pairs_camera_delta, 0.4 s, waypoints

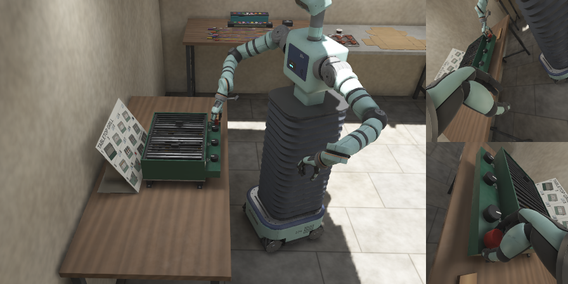R 20 -112 1936, -1 79 61, -59 49 -64, 27, tips 12 12 104, 13 67 106, 5 37 61. L 366 130 1377, -1 80 60, 64 46 -62, 26, tips 13 -20 105, 18 -58 105, 4 -59 105. Base. Camera 1176, 1 -81 -59

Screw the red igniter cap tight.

R: position x=-3 y=-1 z=-2 rotation rx=+0.0 ry=-37.9 rz=-29.3 thumb thumb_x=+0 thumb_y=-1 thumb_z=+0 index index_x=+0 index_y=+0 index_z=+0 middle middle_x=+0 middle_y=+0 middle_z=+0 | L: position x=+0 y=+0 z=+0 grip=+1 thumb thumb_x=+0 thumb_y=+0 thumb_z=+0 index index_x=+0 index_y=+1 index_z=-1 middle middle_x=+0 middle_y=+0 middle_z=+0 | base forward=+0 left=+0 turn_left=+0.0
